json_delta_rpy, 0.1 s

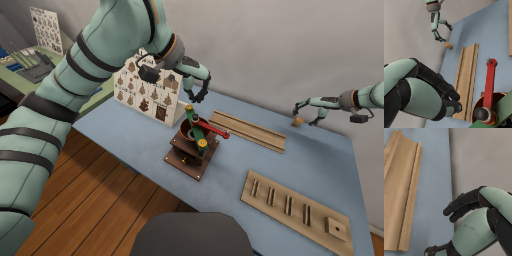R 495 -433 143, -1 0 -100, 86 51 0, 50, tips 13 9 104, 18 71 106, 3 71 105. L 435 -13 287, 2 -1 -100, -26 96 -1, 0, tips 13 -33 104, 17 -45 105, 4 -42 105. Base. Head 0 43. Camera 165 -2 516, 60 0 -80, 0 -100 0

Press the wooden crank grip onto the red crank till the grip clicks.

{"right": {"position": {"x": 12.8, "y": -15.4, "z": -12.7}, "rotation": {"roll": -0.2, "pitch": 0.0, "yaw": -1.5}}, "left": {"thumb": {"thumb_x": -0.2, "thumb_y": -1.2, "thumb_z": -0.9}, "index": {"index_x": 0.1, "index_y": 1.1, "index_z": -0.4}}}
